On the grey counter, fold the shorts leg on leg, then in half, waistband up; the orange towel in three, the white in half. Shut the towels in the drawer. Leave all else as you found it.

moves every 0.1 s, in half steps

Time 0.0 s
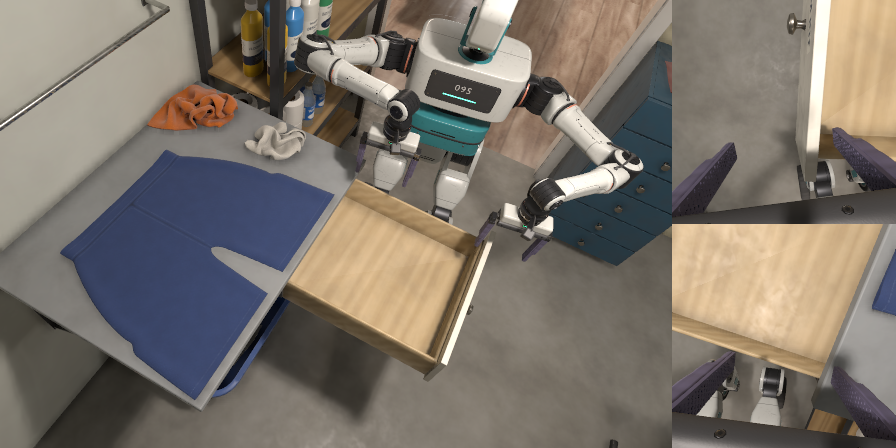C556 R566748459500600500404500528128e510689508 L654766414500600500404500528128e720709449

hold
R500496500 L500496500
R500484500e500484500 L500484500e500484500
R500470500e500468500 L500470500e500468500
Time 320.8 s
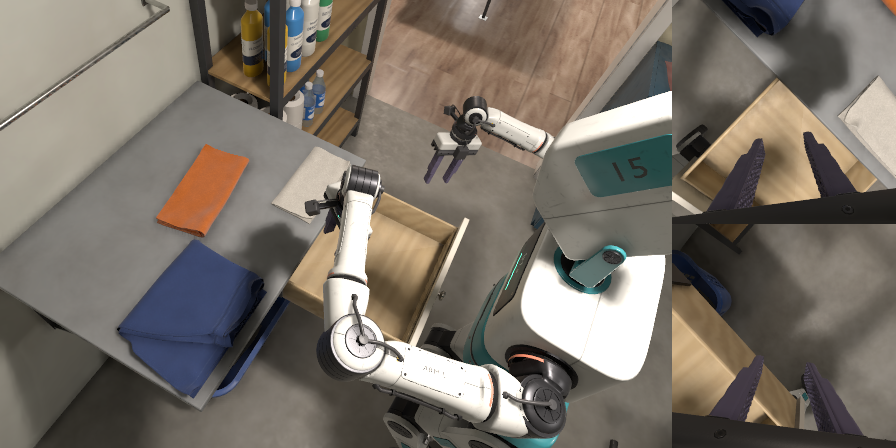C556 R610762472489599491597512522055e690714458 L529727389493599512457486589052e529663304

R432446502502500504500e443478527 L489514542500504500500
R432442494504498505500e442476524 L489514542
R431442489502498507500e442474522 L490516540502504501503
R427448484501498506500e440468520 L489516539
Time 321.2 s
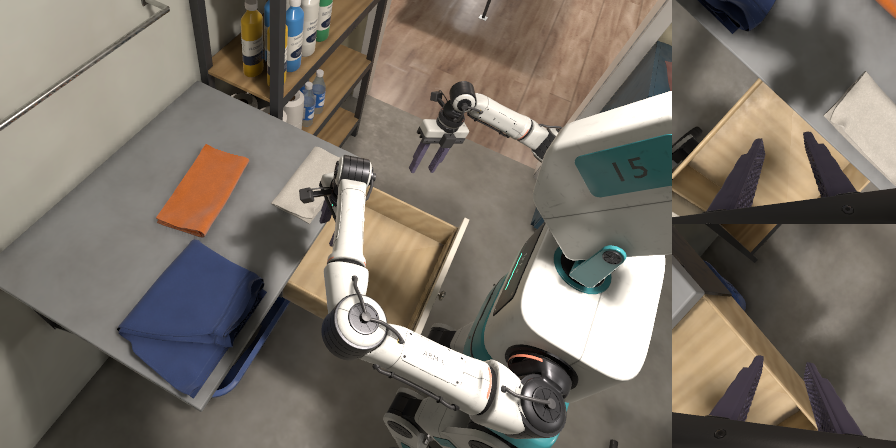C556 R595749470487599492596515524055e676709464 L527731398494599512460486590052e531666313

R427454484502498504500e438468516 L489516539503504500500
R427464488502498504500e434480508 L489516539
R426476492501498506500e435484504 L487516538502502501500
R426488500504500505500e437486501 L484518538502502501500
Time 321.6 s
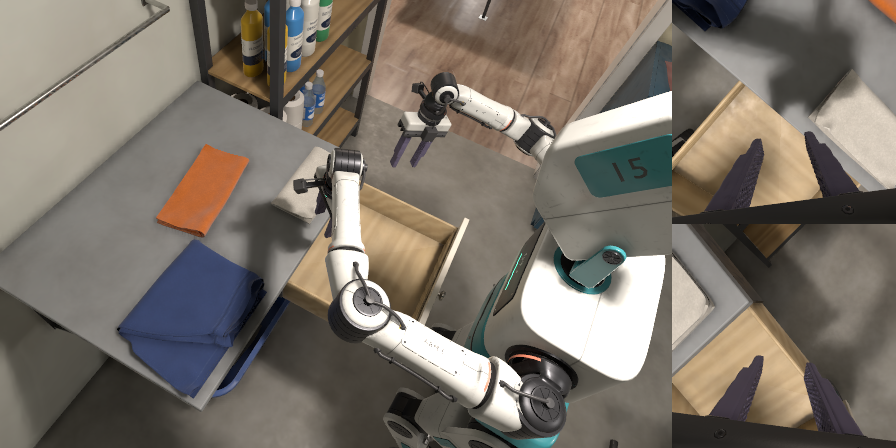C556 R579743467485599493595517525055e661703466 L524734406494599513461485591055e533669321

R425496507505500504500e436490495 L484520538502504501500
R422500512506500502500e431494489 L484520535
R420500513509502502500e427496484 L484520535
R420502513509502502500 L482522534502502501500
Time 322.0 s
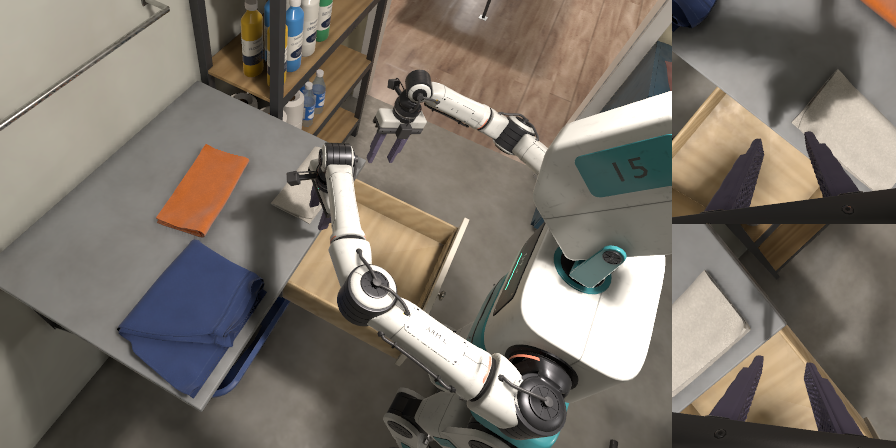C556 R561742469484599498595516525055e645701464 L520739414494599514463485592055e538672330

R419506515508502503500 L482524534
R416508520508502503500 L479524535502502501500
R419510519508500503500 L481524533
R433508517506500502500 L485518526
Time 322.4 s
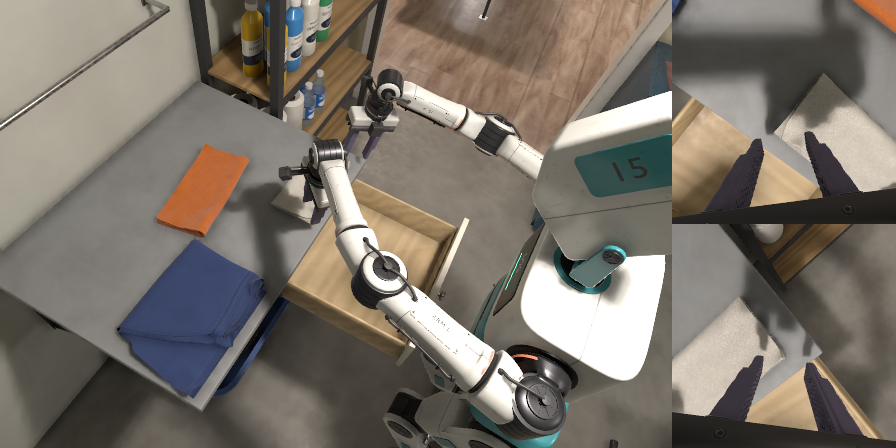C556 R544744473483599502595516526055e628697457 L516744421495599514464485592055e544677340

R455506514506500502500 L491512518502502501500
R477504508 L494506508
hold
hold
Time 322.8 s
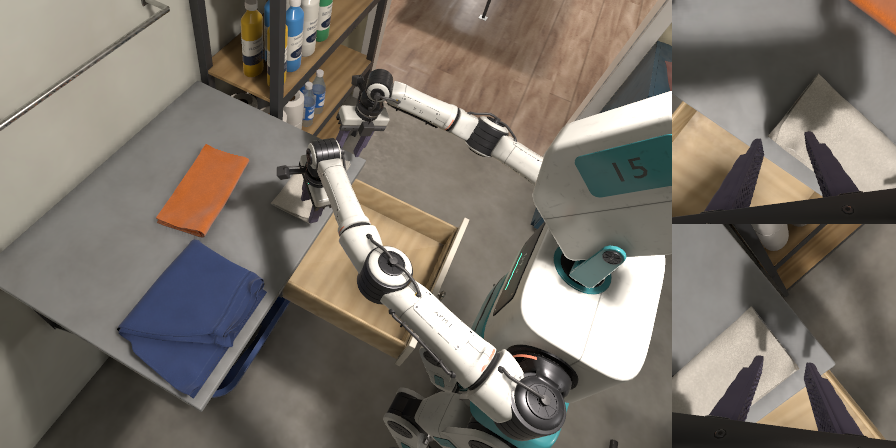C556 R539745474483598504595516526055e622695454 L515745423495599515465484592055e547678343

hold
hold
hold
L499500502
R499500502
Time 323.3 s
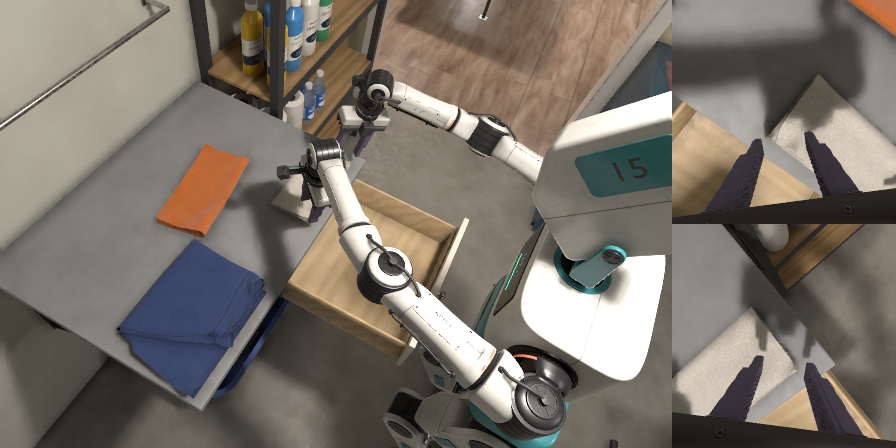C556 R539745474482598504595516526055e622696454 L515745423494599515465484592055e547678343

hold
L500500500
hold
hold
R501500498 L503500500 B502500500
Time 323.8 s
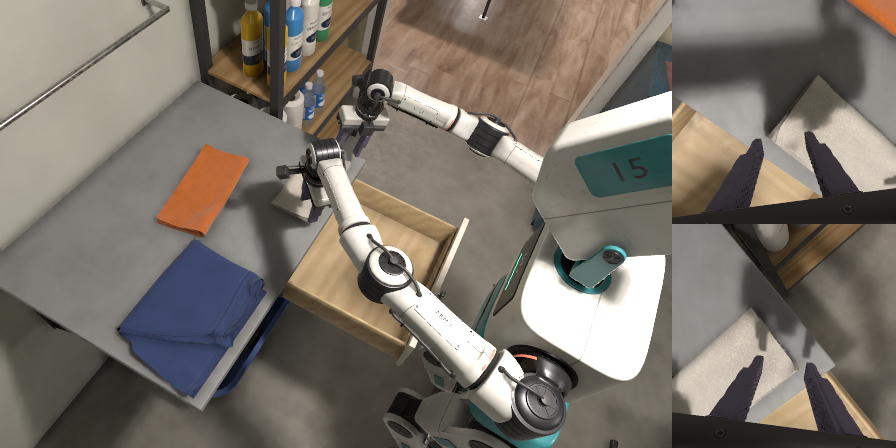C556 R539745474482598504595516526055e622695454 L515745423494599515465484592055e547678343

R506500495 L508500496 B504500500
R513502492 L510500493 B507500500
R517502490 L514500488 B510500500
R518502489 L520500487 B512500500
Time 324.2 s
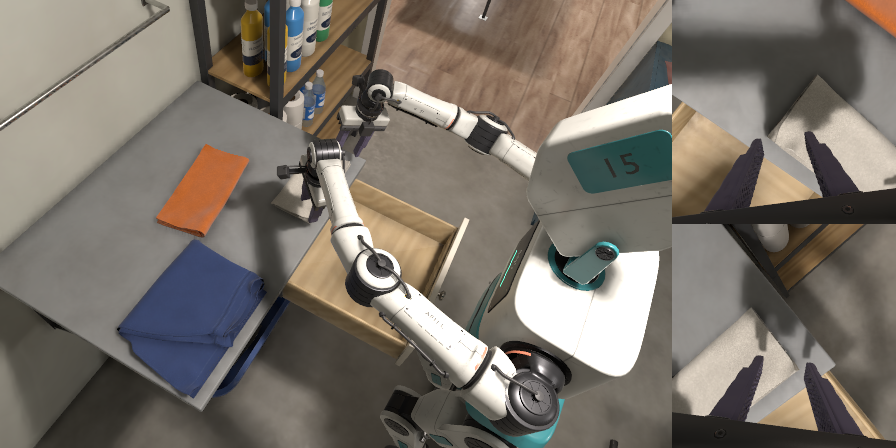C556 R539745474482598505595516526055e623697457 L515745423494599515465484592055e542678341

R520502487 L520500487 B513500500
R522500487 L520500487 B513500500
R520500487 L520500487 B511500500
R514500491 L517500490 B509500500
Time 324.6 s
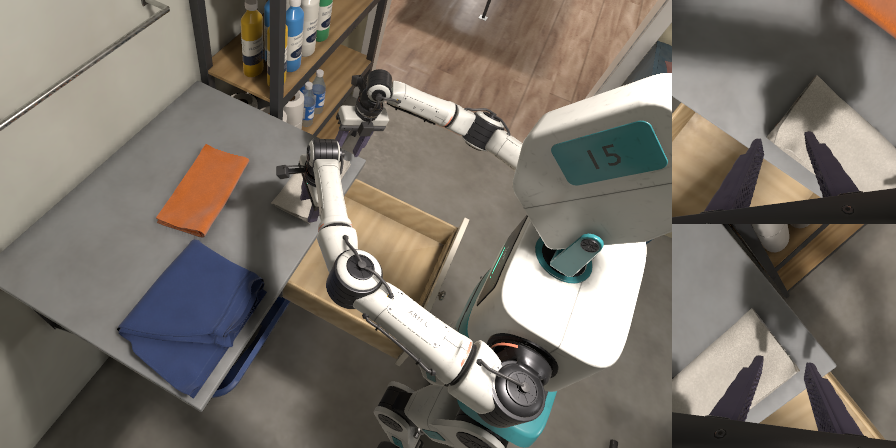C556 R539745474482598505595516526055e623699462 L514745423494599515465484592055e533676339

R510500493 L510500493 B507500500
R508500496 L505500496
hold
hold
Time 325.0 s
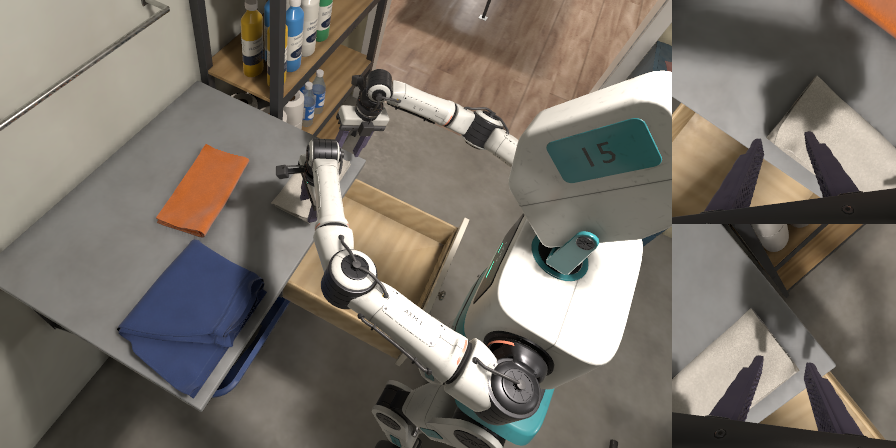C556 R539745474482598505595516526055e623700464 L514745423494599515465484592055e531676339

hold
R497500500
hold
hold
hold
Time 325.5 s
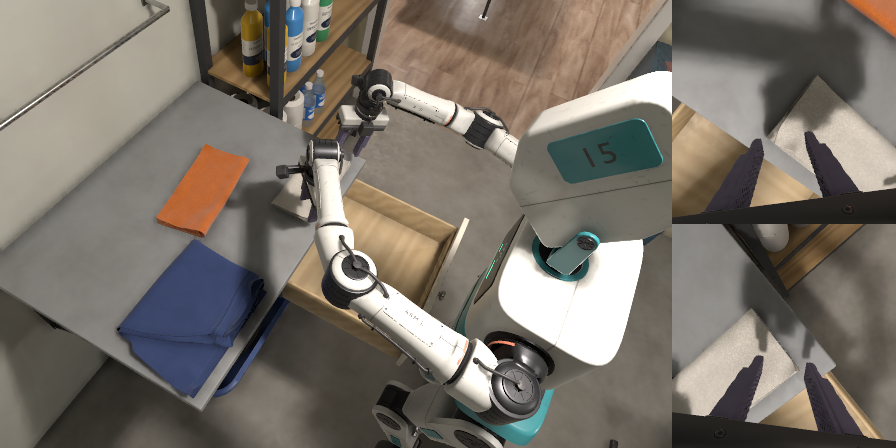C556 R539745474482598504595516526055e623699464 L514745423494599515465484592055e531676339

R500502500 L500502500
R501506498 L500506500
R501510498 L500510500
R500510497 L500510500
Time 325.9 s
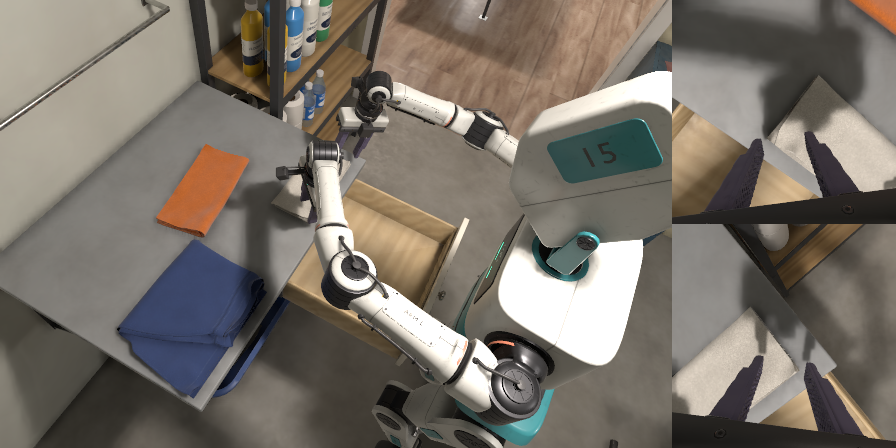C556 R539747474482598504595516526055e623700464 L514747423494599515465484592055e531677339

R501510496 L500510500
R501510496 L500510500
R501510498 L500510500
R501512498 L501510498
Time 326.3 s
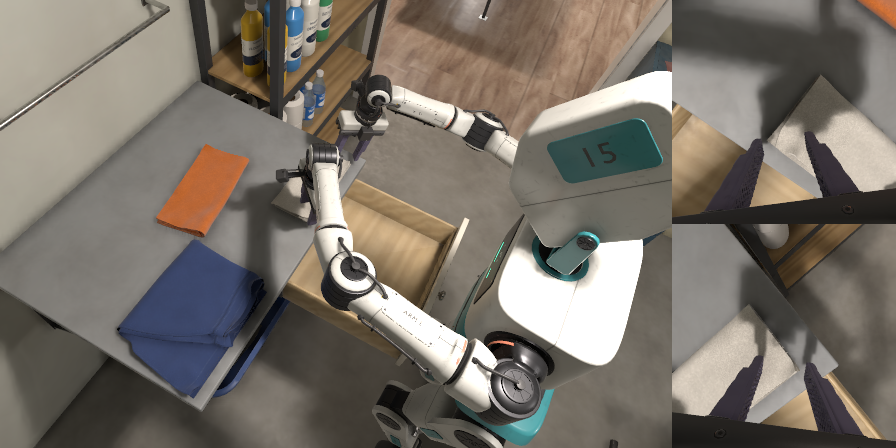C556 R539749473482598505595516526055e623701464 L514749423494599515465484592055e531678339

R501512498 L501512498
R500510497 L500512500
R500510497 L500510500
R501510496 L500510500
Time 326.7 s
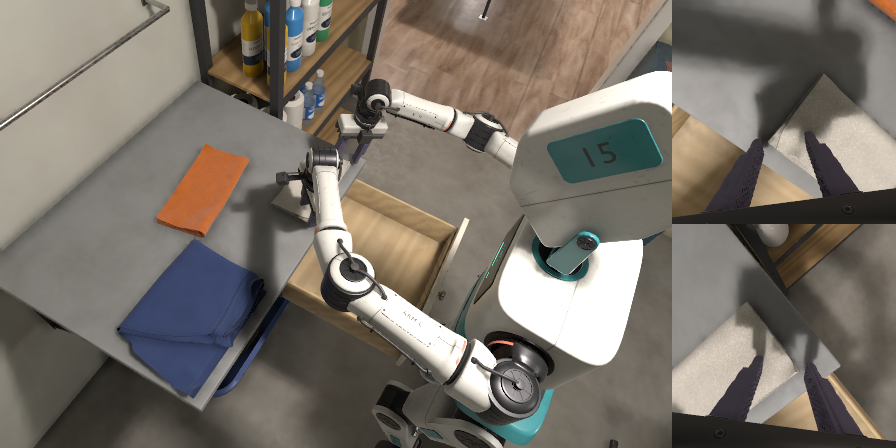C556 R539751473482598504595516526055e624702464 L515751423494599515465484592055e531679339

R502510497 L500510500
R501512498 L500510500
R501512498 L502512501
R501510496 L500512500
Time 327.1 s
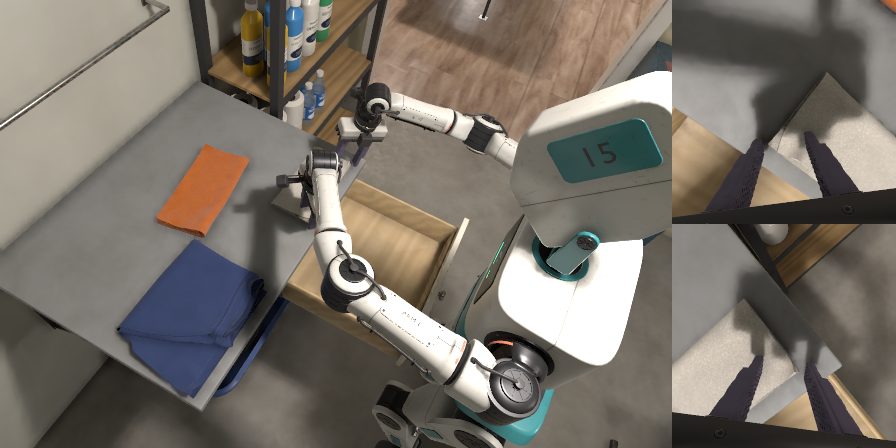C556 R540754472482598504595516526055e624704464 L515754423494599515465484592055e531680339

R501510496 L500510500498498499500
R501510498 L500508500
R500508500 L503508500500500500500
R500502500 L500500500500500500500
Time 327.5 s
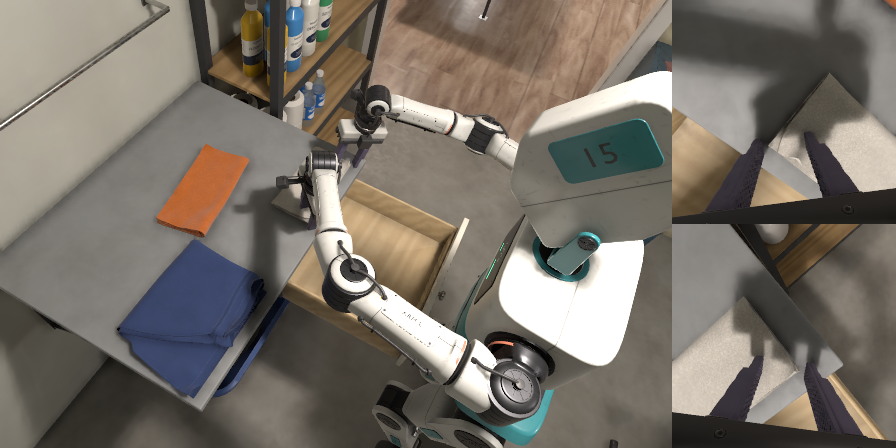C556 R540754472482598505595516526054e625704464 L515755423494599515464484592055e531681340

hold
hold
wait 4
L502502501
R499504502 L502504501
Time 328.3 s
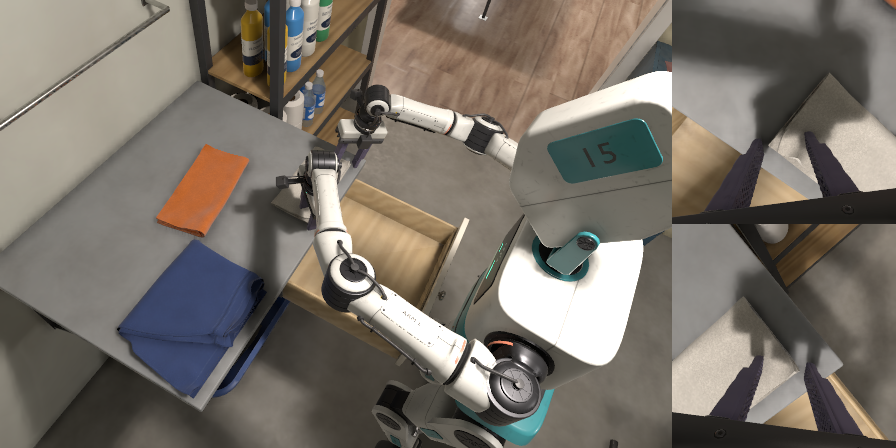C556 R540754472482598505595516526054e625704464 L515755423495599514464485592055e531681340

L502508501
R499504502500500500495 L502508501500502500494
hold
R499506502
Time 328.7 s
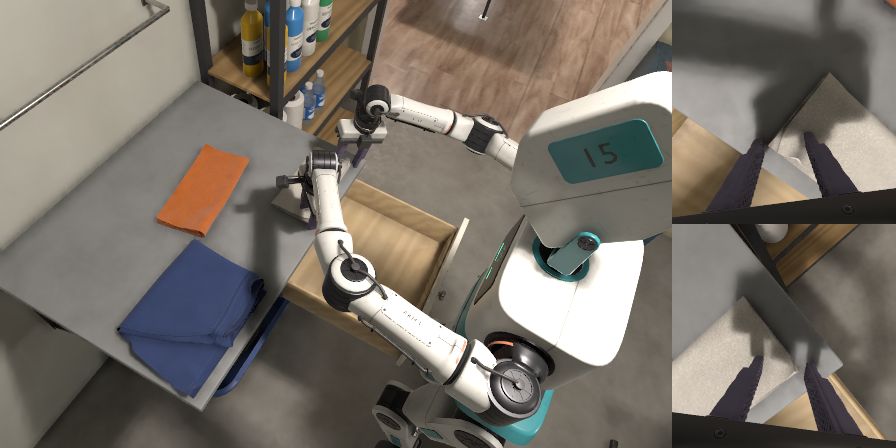C556 R540754472483598505595515526052e624704463 L515755423494599514465485592049e531681340

hold
R499504502500500500494 L500506503500500500495
R497504500
R494504501500500500495 L498506506502500501492
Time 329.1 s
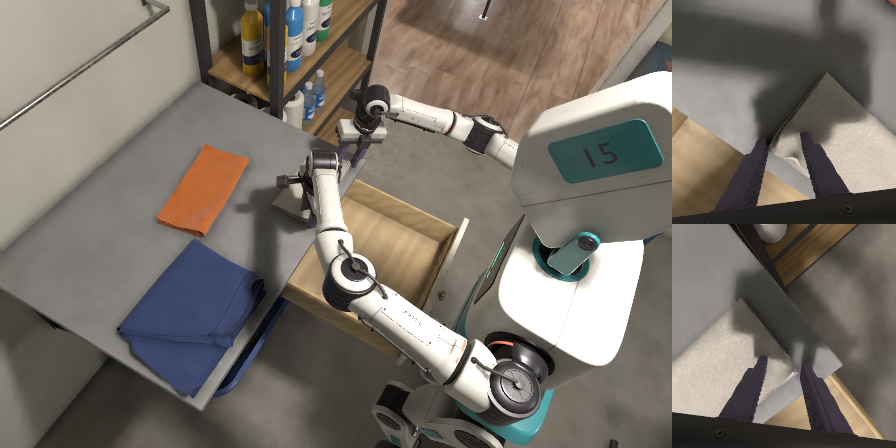C556 R540755472483598505595515526039e624704463 L515755423494599514465485592037e531681340

R493504500 L497506508
R493504500499500502492 L496504505501500498496
R491504498 L495506506
R493502500500500500496 L495504506500498500495
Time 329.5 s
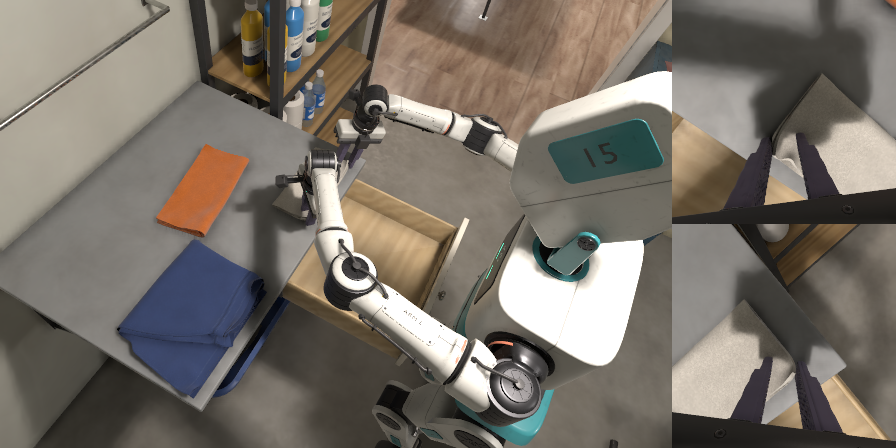C556 R538755471483598504595516526027e623704463 L514755424495599515465484592028e532682341

R493504500 L497506508
R494504501500500500495 L496506505500500500493
R493504500 L496504505
R494504498500500500493 L498506503497500500495
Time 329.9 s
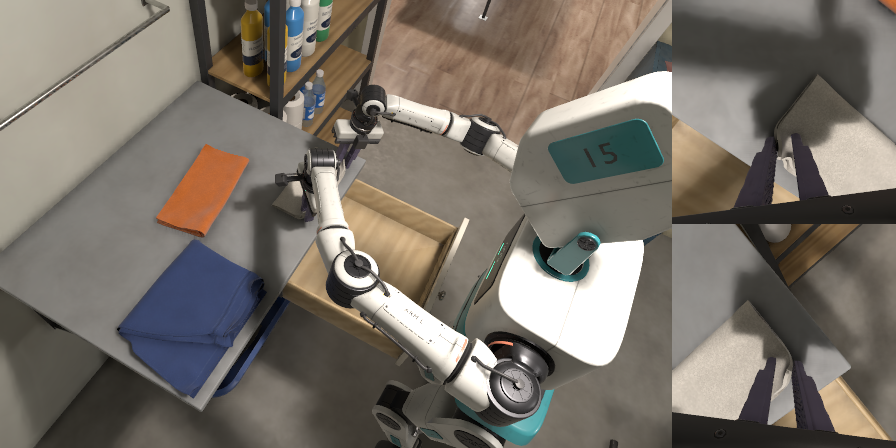C556 R537755471482598504595516526015e622704462 L514755426495599515465484592017e533682342

R494504498 L496506505
R496506499501502498496 L498506503500500500493
R493506500 L496508505
R494504501500500500495 L498508503498500499497
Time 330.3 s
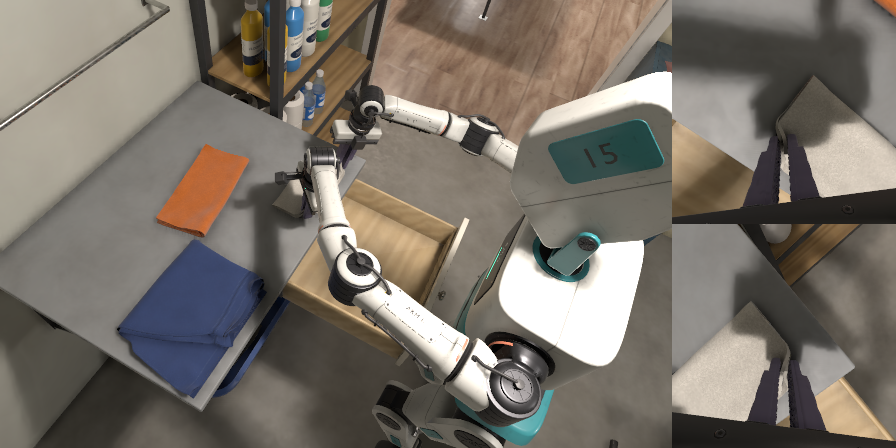C556 R536755471482598504595516525006e621703462 L514755427494599515465484592008e534682343

R494504501 L496506505
R496506502 L496506505
R494506501 L496508505
R493506500 L496506505
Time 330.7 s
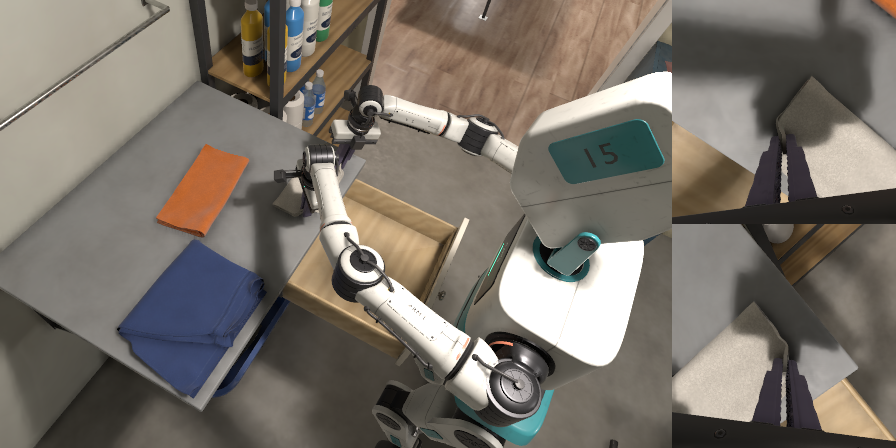C556 R535755471482598504595516525006e620703461 L513755428495599515465484592008e535682345

hold
R497504500
L499506502
hold
R497506500
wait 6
R499502502 L499504502
R497496500 L498498503502498501500
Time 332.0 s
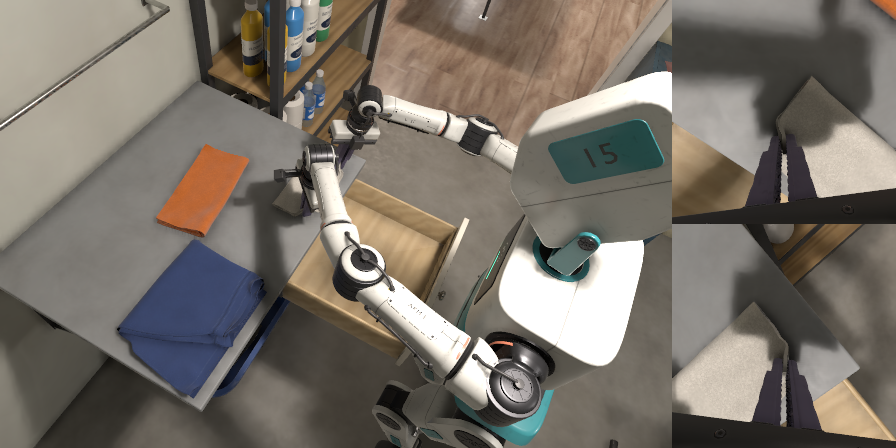C556 R535755471482598504595516525006e620703461 L513755428495599514465485592007e536682346

R496490502497502500500 L498492503
R497484500 L499486502
R500478500497502500500 L499478502502498501500
R498474499497502500500 L499474502502496501500
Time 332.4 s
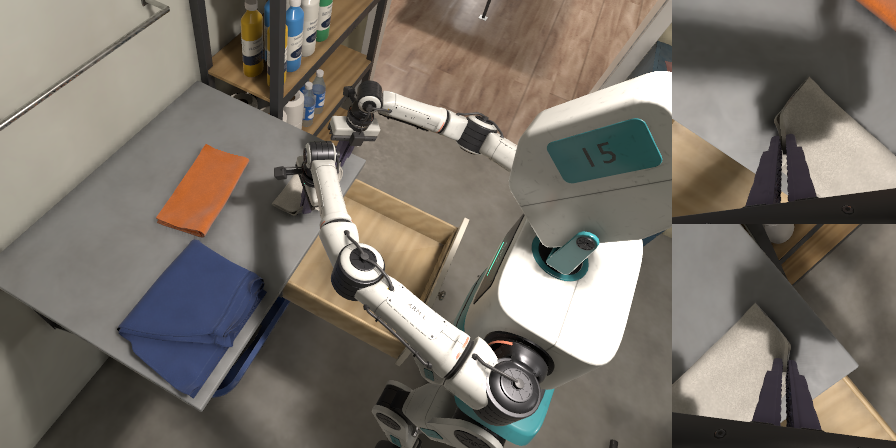C556 R534751471482598503596517524006e619701461 L513752428494599516464483592007e535681345

R497472500496502502500 L499472502503496500500
R500472500496502502500 L500470500
R503470500497502500500 L500468497502498501500
R501466496497502500500 L501466498502496501500
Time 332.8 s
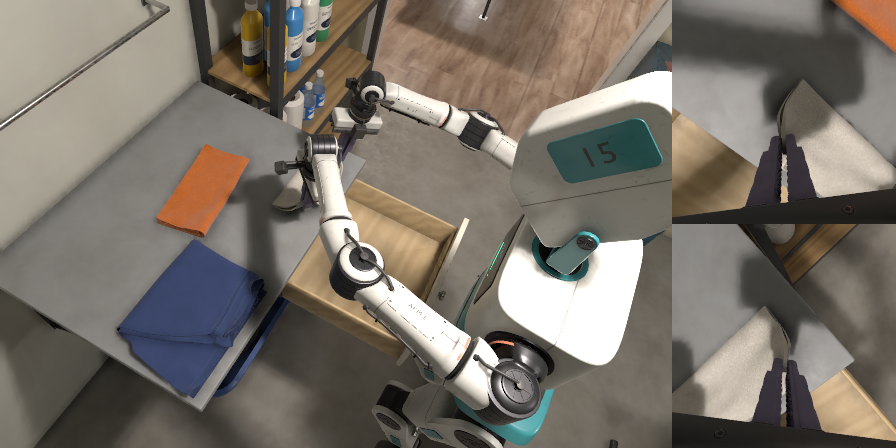C556 R534745470481598500596518522006e619699462 L513745428493598517462482591007e534677344

R502460494496502502500 L504462495
R507458490496502502500 L507460490502498501500
R508460489497502500500 L508460486502498501500
R510464487496502499500 L509462484502498501500
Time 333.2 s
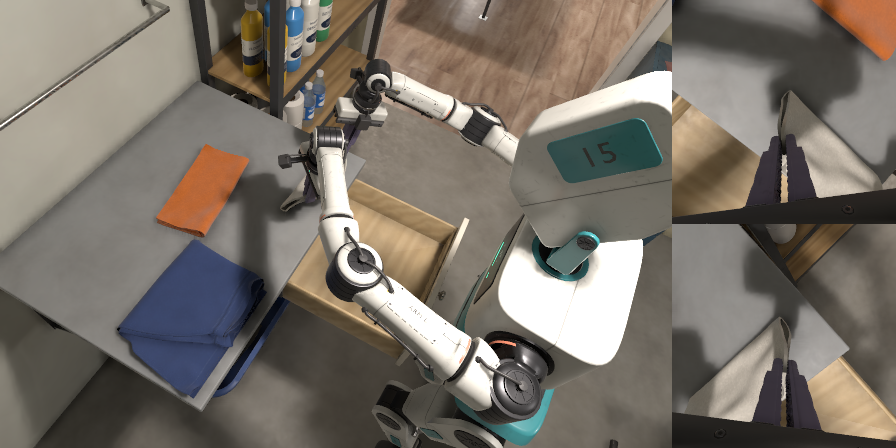C556 R535736469480598498596520520006e619695463 L514736426492598518460480589007e532672340

R512472484 L510470483503498500500
R514478481497502500500 L514478481501498498500
R518482476 L518482476500498500500
R523486469e523494512 L523486469
